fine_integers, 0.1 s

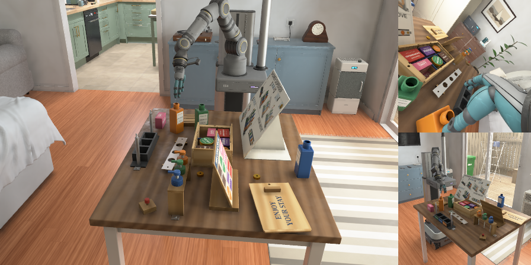R 545 -242 200, 7 -2 -100, 100 -4 7, 81, tips 13 -11 103, 18 89 104, 4 89 105. Base. Camera 1923 -19 692, -89 -9 -44, -10 99 1
54539,-24169,19969,22238,21325,518,8060,1275,-1081,10301,1812,8885,10411,362,8917,10512,0,0,0

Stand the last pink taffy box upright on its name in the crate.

51180,-30205,19294,22468,21536,254,8060,1288,-1029,10304,1806,8829,10413,366,8888,10509,-2,13,0
